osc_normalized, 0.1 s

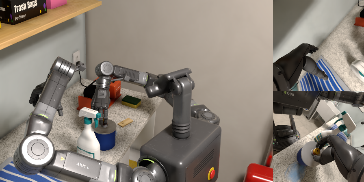R 452 -57 1017, -1 1 -100, -58 81 1, 30, tips 15 24 124, 24 69 125, 6 70 125, -9 40 65, -21 40 58. L 497 191 1170, 0 0 -100, -100 0 0, 96, tips 15 12 123, 21 -106 124, 4 -106 125, -13 -107 122, -28 -104 102. Base. Camera -387 833 1831, 53 -70 -48, -78 -62 5

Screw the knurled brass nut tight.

[0.001, 0.004, 0.000, -0.003, 0.008, 0.122, 0.37, 0.000, 0.000, 0.000, 0.000, 0.000, 0.000, 0.000, 0.000, 0.000, 0.000, 0.000, 0.000, 0.000, 0.000, 0.000, -0.001, 0.003, 0.000, 0.000, 0.000, 0.000, -1.00, 0.000, 0.000, 0.000, 0.000, 0.000, 0.000, 0.000, 0.000, 0.000, 0.000, 0.000, 0.000, 0.000, 0.000, 0.000, 0.000, 0.000, 0.000]
